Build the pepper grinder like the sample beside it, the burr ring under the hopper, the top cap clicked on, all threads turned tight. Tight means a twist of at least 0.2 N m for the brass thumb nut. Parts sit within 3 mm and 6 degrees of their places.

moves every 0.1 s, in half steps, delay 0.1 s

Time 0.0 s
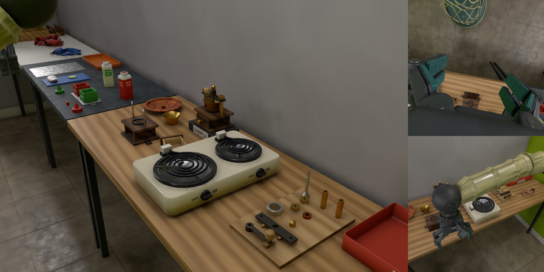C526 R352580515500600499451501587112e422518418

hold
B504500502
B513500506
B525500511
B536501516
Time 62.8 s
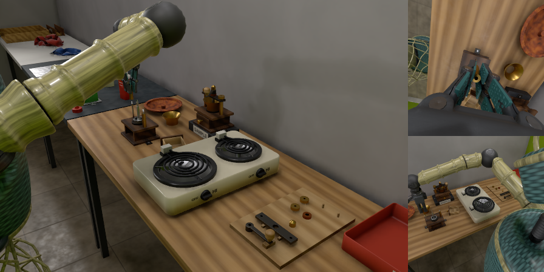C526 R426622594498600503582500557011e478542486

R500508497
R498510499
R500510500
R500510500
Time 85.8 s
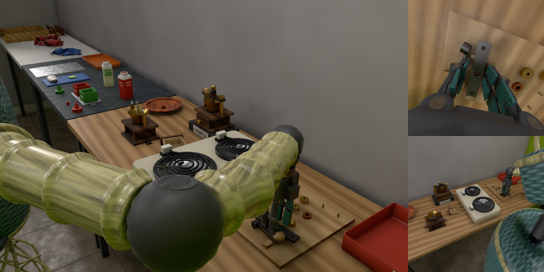C526 R549659434498600500579501561040e495575330

hold
R500498497
R501480498
R502472501501492496500
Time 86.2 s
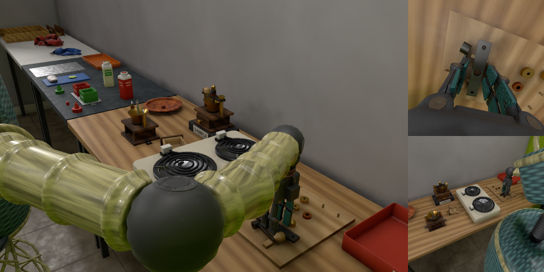C526 R549658433499600500580501561039e495575329

R501474506500486497500
hold
hold
hold
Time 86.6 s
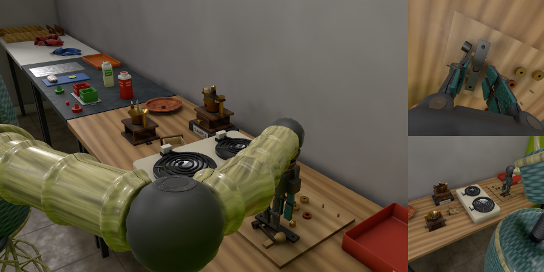C526 R549655434500600500576500565039e495575329

hold
hold
hold
R499498502
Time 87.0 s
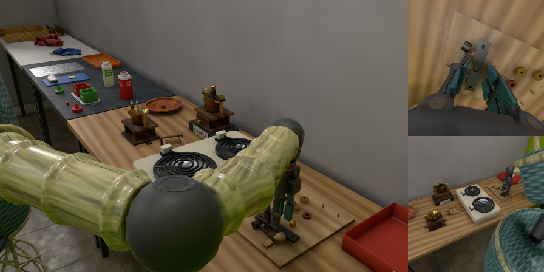C526 R549655434500600500576500565039e495575329

hold
hold
hold
R499514502
R499528502e503512503
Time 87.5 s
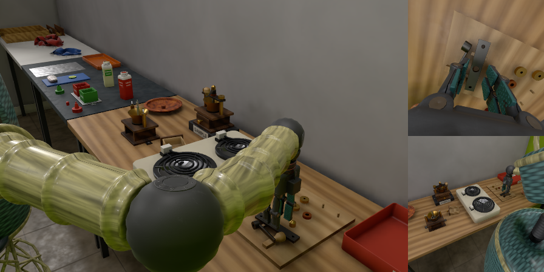C526 R549656434500600500576500565039e495575330

R499530502
R500522500
R498514499
hold
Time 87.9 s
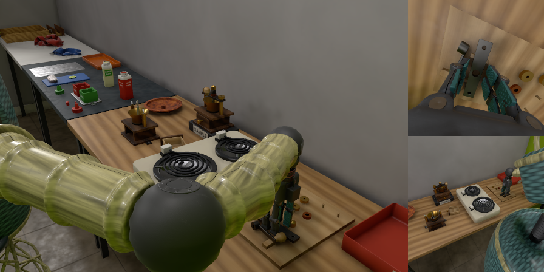C526 R549662434500600500576500565039e496576330

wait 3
R499498502
hold
hold
R499498502500498500461
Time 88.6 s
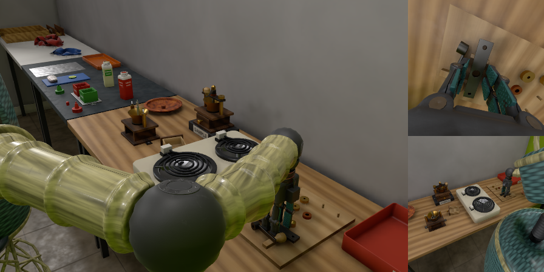C526 R549661434500600500576500565039e495576330

hold
hold
hold
hold
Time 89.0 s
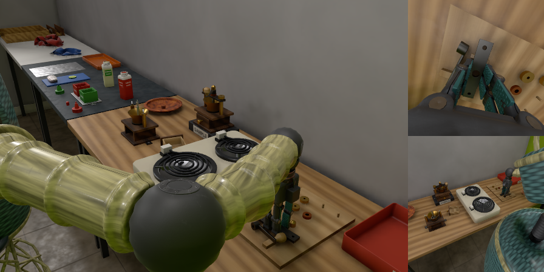C526 R549661434500600500575500566026e495576330

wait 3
R497474503
R494448508
R481424523500502500500
R466416542
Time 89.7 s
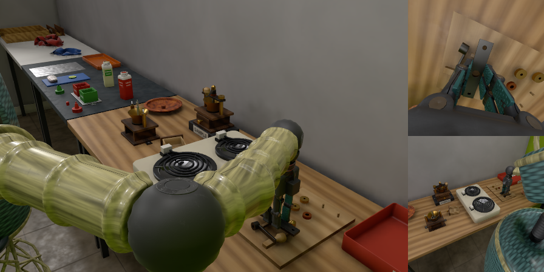C526 R547650437500600500576500565026e495575330

R451420566
R438432581500502500500
R429444592
R428454594500502500500
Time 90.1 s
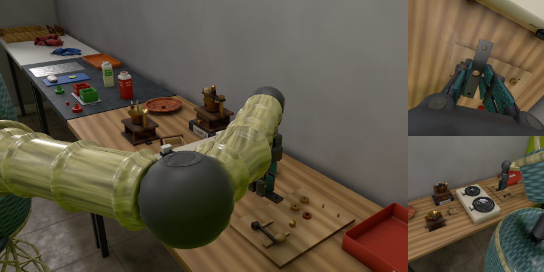C526 R535638452500600500576500565026e499567338

R428462594e527464564
R428468594502502501500e528470570
R427470595
R424472598502502501500
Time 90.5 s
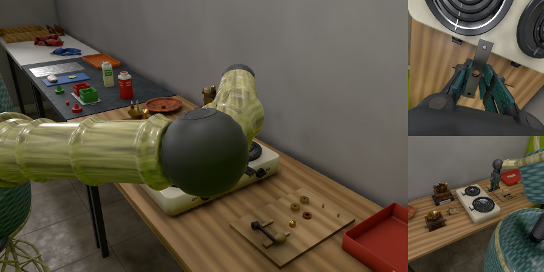C526 R520630471500600500577500564026e505559353

R424474598
R424476598502502501500
R425480597502502501500
R425482597e513468601
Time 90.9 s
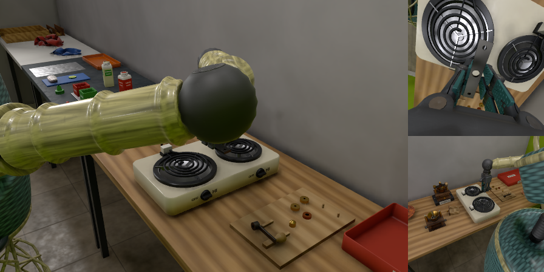C526 R504626492500600500578500562026e509549374

R424482598500502500500e510472604
R424484598
R424486598502502501500
R424486598502502501500
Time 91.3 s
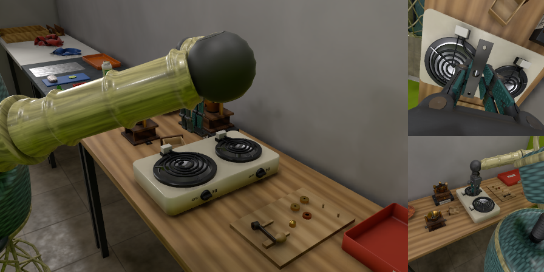C526 R488623513500600499579500561026e510543397

R424486598502502501500
R424488598503502500500
R424492598503502500500e482486610
R425492597500502500500e478490612
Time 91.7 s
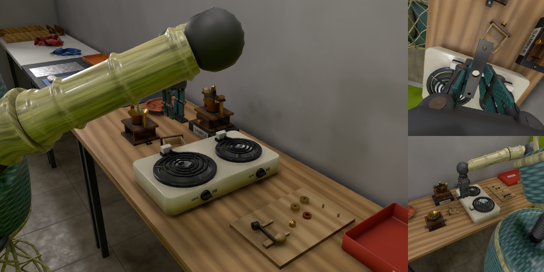C526 R472620534500600500580500560026e507537422

R425494597500502500500e471492611
R424494598502502501500
R424496598503502500500
R425498597503504500500
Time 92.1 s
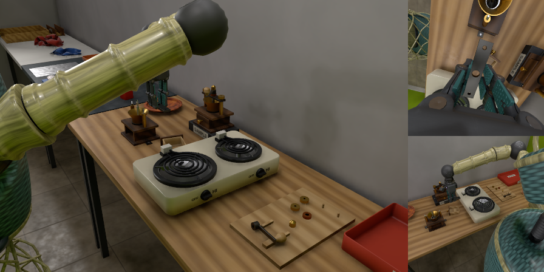C526 R456620555500600499581500559026e499536446

R425500597
R427502595
R433506587
R443510575502502501500
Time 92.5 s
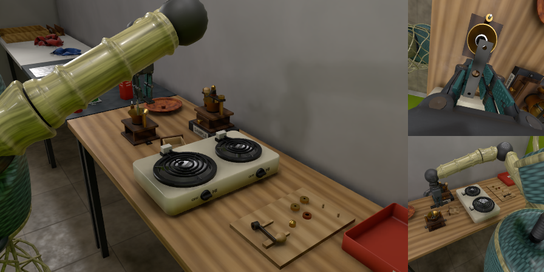C526 R440621575500600500582500558026e488536468

R460514555
R475516534
R490510515
R499502504
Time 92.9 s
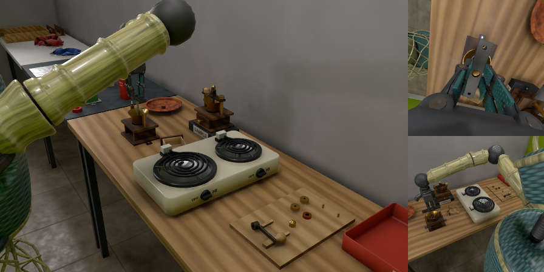C526 R433624583499600500582500557026e483539477

hold
hold
hold
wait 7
R500502500
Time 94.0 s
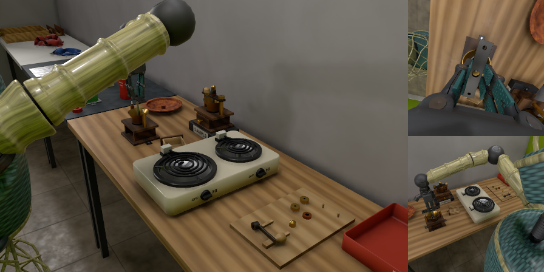C526 R434624583499600500582500557026e483539477

R500504500
R500504500
R500506500
R500508500
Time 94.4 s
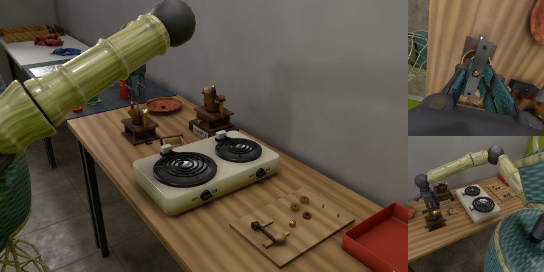C526 R434625583499600500582500557026e483540477

R498508499
R498508499
R500510500
R500510500
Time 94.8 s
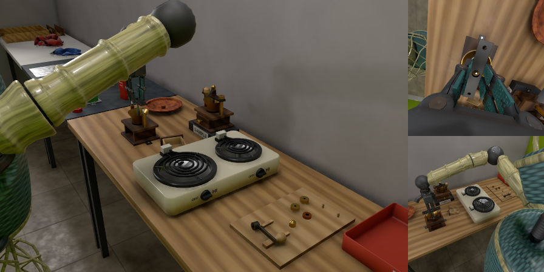C526 R434628583499600500582500557026e484541477

R500510500
R500508500
R500508500
R500508500
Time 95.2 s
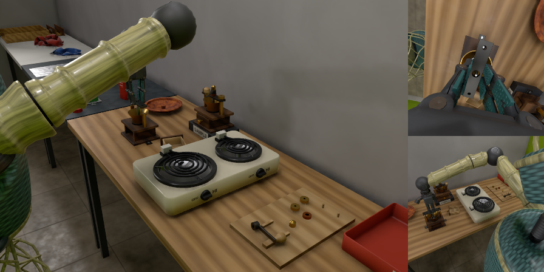C526 R434629583499600500582500557026e484542478

R498510499
R498508499
R498508499
R500508500
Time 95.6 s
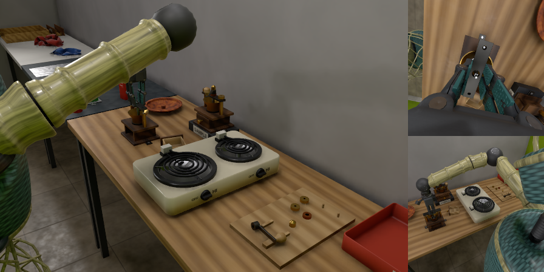C526 R434632583499600500582500557026e484543478

R499508502
R499508502
R500508500
R500508500
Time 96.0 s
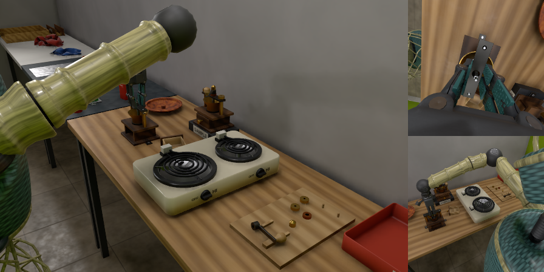C526 R434634583499600500582500557026e484544479

R500508500
R497510500
R497508500
hold
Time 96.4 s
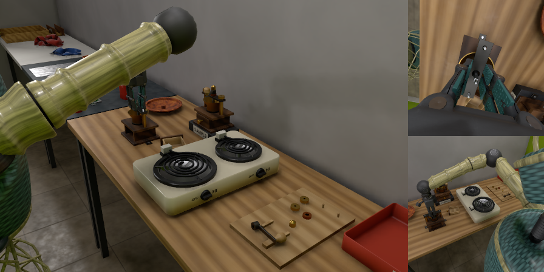C526 R434636583500600500582500557026e484545479

R500498500
hold
hold
hold
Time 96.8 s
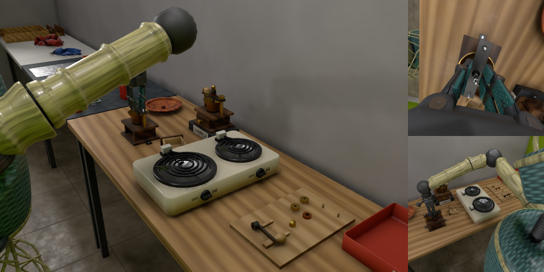C526 R434636583499600500582500557026e484545479

hold
hold
R500500500500500500513
hold
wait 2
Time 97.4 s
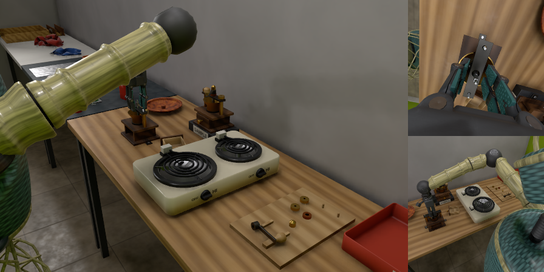C526 R434636583499600500582500557039e484545479

hold
hold
R504474495
R511446486
R532426467
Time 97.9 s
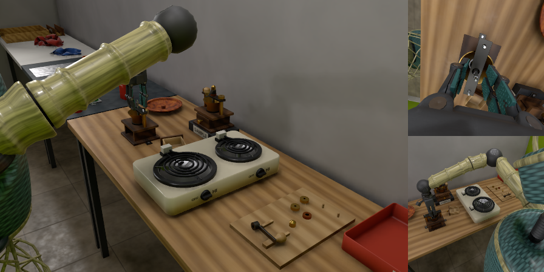C526 R435631582499600500582500557039e485542477

R553424448500498500500
R573438430
R585456419498496499500
R592472413
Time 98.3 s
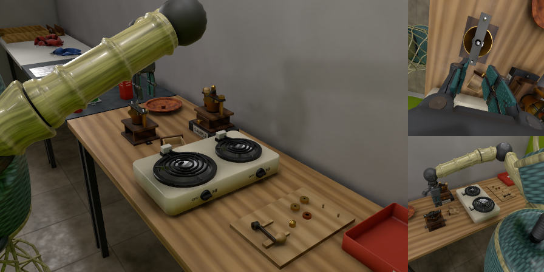C526 R449617568500600501581500558039e493535459

R594480411500496500500
R595492410
R595498410498496499500
R594502411
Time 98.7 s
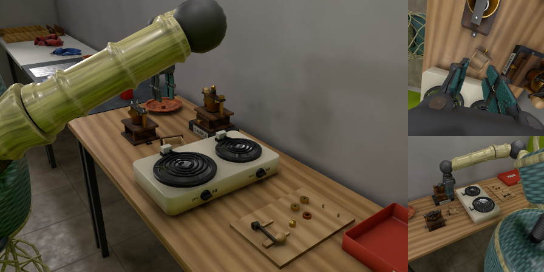C526 R469615549500600501579499561039e503536435

R592506410497498500500
R592512410497496500500
R594514411
R594518411498496499500e520532400
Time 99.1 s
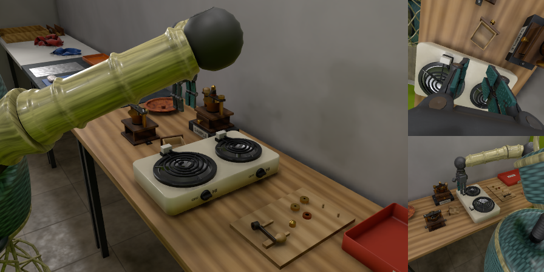C526 R490617530500600501578500563039e509539412

R591520412
R593522413498496499500
R593524413
R590528413498498499500
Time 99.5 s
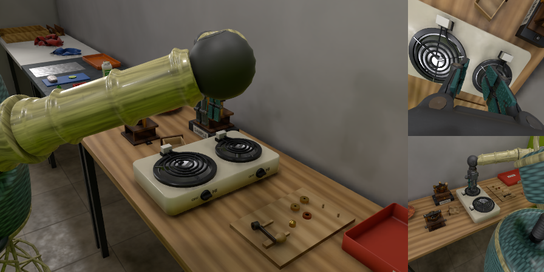C526 R510622511500600500576500565039e511547392

R590528413500496500500
R591530415e498538421
R591534415498498499500e497542428
R588538415498496499500
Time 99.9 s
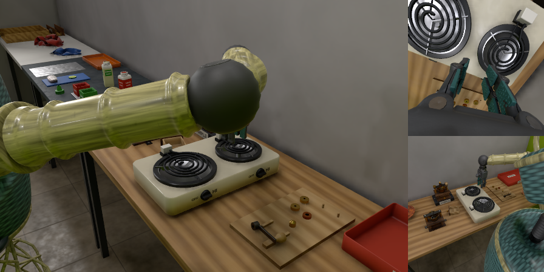C526 R529629492499600501575500566039e511555374

R587538416
R584542417500498497500
R586546418500496497500
R585550419498496499500
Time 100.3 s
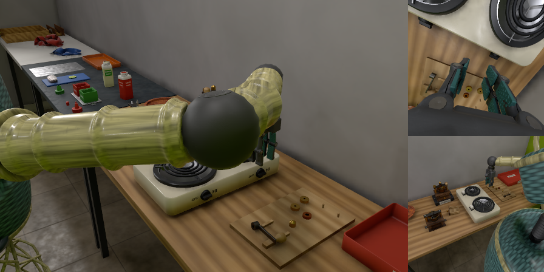C526 R551639472500600501573500569039e509562362

R579556423
R570560434498498499500
R556562445
R536554465500498497500
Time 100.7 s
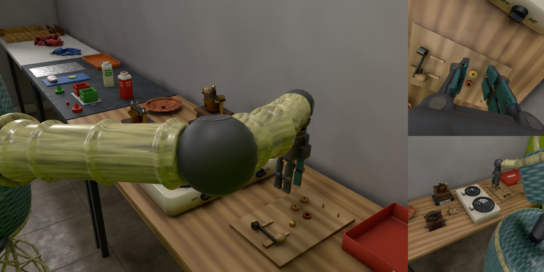C526 R564651459499600500572501570039e508568356

R520542482
R508520494
hold
hold
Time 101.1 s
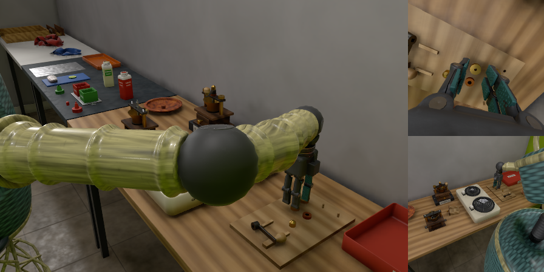C526 R567657456500600500571500570039e508570356

hold
R499500502
hold
hold
hold
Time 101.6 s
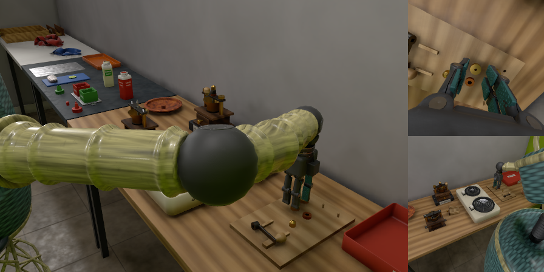C526 R567657456500600500571500570039e508569356

hold
hold
R497498503
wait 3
R497514500
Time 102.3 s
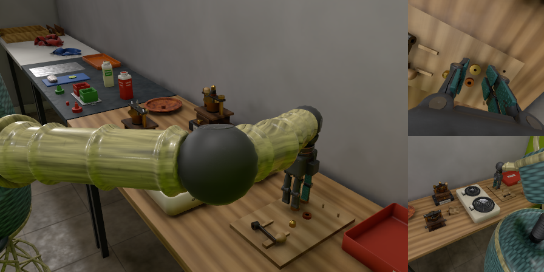C526 R567657457500600500571500570039e508569356

R497530500
R498532499e503516503
R500522500e503514503
hold
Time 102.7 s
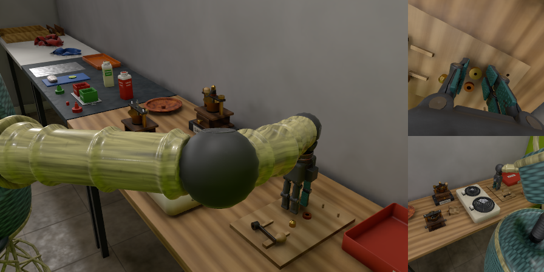C526 R567663457500600500571500570039e509572356

hold
R499498502
hold
hold
R499498502500500500461
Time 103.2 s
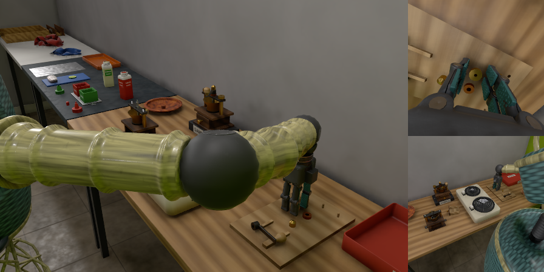C526 R567663457500600500571500570039e509572356

hold
hold
hold
hold
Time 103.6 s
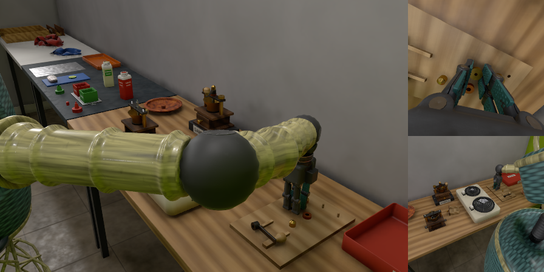C526 R567663457500600500571500570022e509572357

hold
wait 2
R496472502
R492442506
R475418521500498500500
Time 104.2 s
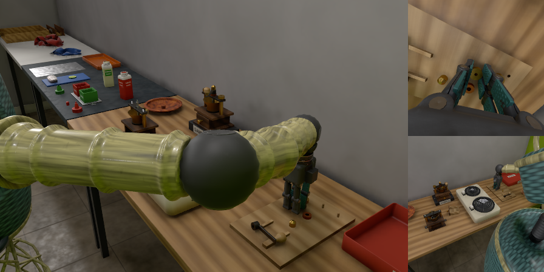C526 R566659457500600500571500570022e508570356

R457412540500494500500
R438418560500492500500
R423430571499492502500
R414442579499490502500
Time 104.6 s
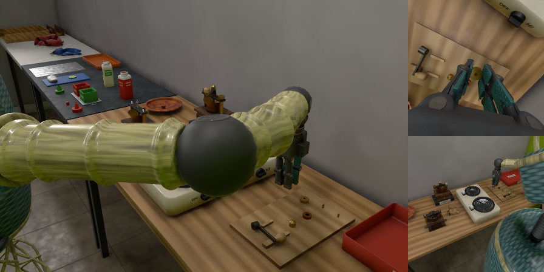C526 R556642466501600501568499573022e508563358

R410452584499490502500e510474545
R409458585500490500500e510476550
R407464584502490501500e510474557
R407466587502488501500e509470564
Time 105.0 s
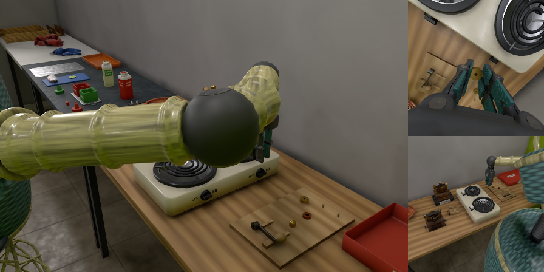C526 R537632484501600500563499578022e510557369

R406472589499488502500e510472570
R405474587499490502500
R405478587502490501500
R405478587502490501500
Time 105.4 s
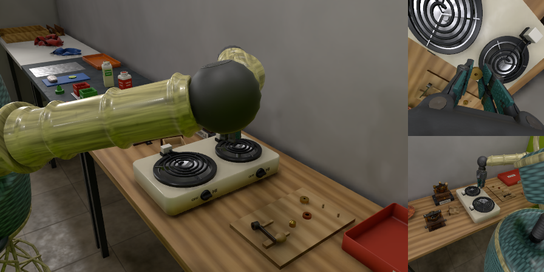C526 R517626502500600499556500583022e512550386

R405480587502490501500
R406484589502488501500
R406486589502488501500e495482594
R405488587500490500500e491484599
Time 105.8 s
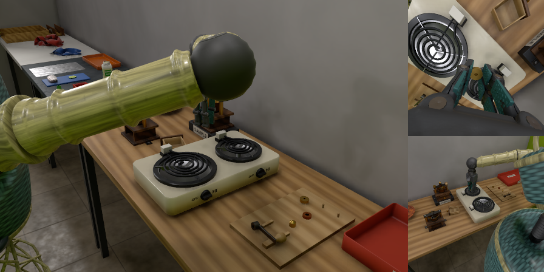C526 R494622523500600500548500588022e511545406

R405490587500490500500
R403494589502490501500
R403494589502488501500
R405496587502488501500
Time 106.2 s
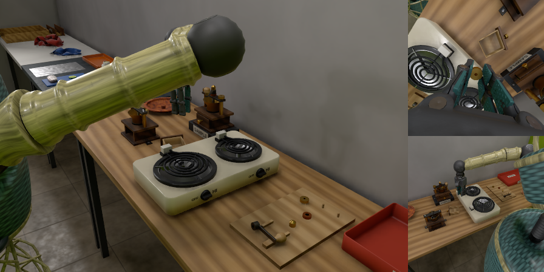C526 R476621540500600500542500591022e507541429

R405500587502490501500
R405506587503490500500
R406510586501490498500e462506603
R415516578500490500500
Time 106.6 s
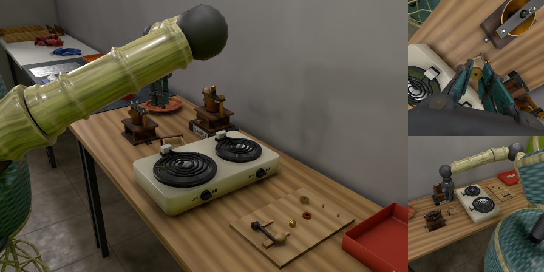C526 R456621559500600500535500594022e498540452

R427524567502492501500
R452528546502494501500
R473530527
R488520511
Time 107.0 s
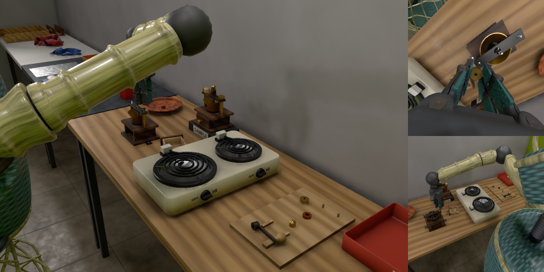C526 R441627572500600500530500596022e493544466

hold
hold
hold
hold
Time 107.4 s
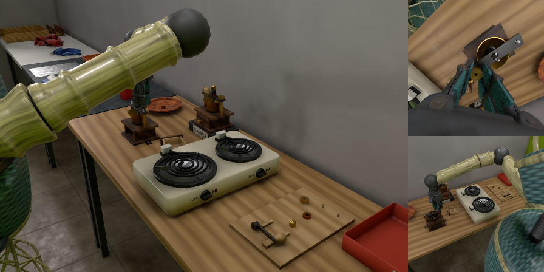C526 R441628572500600500530500596022e493544466

hold
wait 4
R501500498
hold
hold
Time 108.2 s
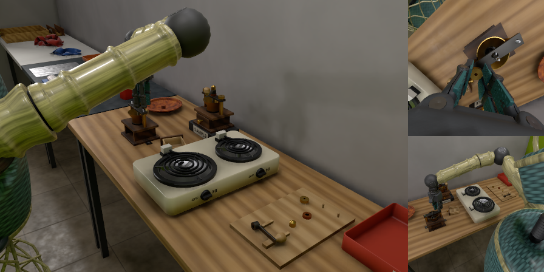C526 R441628572500600500530500596022e493544466

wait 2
R500502500
R500504500
R500506500
R500506500
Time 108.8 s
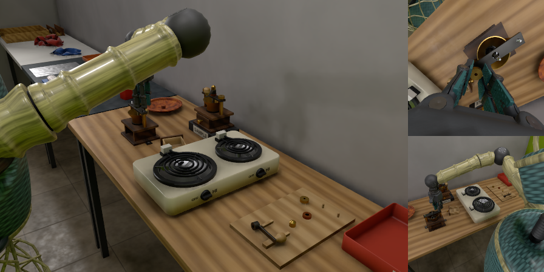C526 R441629572500600500530500596022e493544466

R500508500
R500508500
R498510499
R498510499
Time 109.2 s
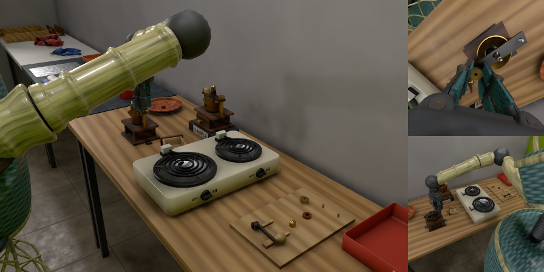C526 R442631572500600500530500596022e493545467

R500510500
R500510500
hold
R500500500
